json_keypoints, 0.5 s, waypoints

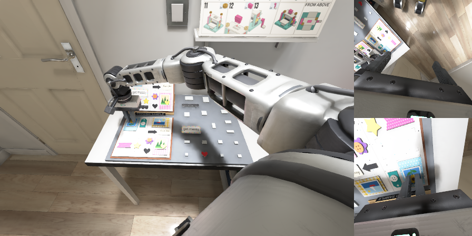R 567 -117 846, 0 0 -100, 60 80 0, 11. L 388 110 1228, 0 0 -100, 0 100 0, 110. Base. Head -35 46. Camera 106 -46 1292, 57 -40 -72, -57 -82 0
{"right": {"points": [567.2, -117.5, 965.9, 557.8, -129.9, 845.9, 576.5, -104.9, 845.9]}, "left": {"points": [388.2, 110.4, 1348.3, 388.3, 175.4, 1228.3, 388.4, 45.4, 1228.3]}, "base": [0.0, 0.0, 0.000], "head": [-0.610, 0.805]}

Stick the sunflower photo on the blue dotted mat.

{"right": {"points": [567.0, -117.4, 958.9, 561.1, -125.3, 838.9, 573.1, -109.3, 838.9]}, "base": [-0.1, 0.1, 0.000]}
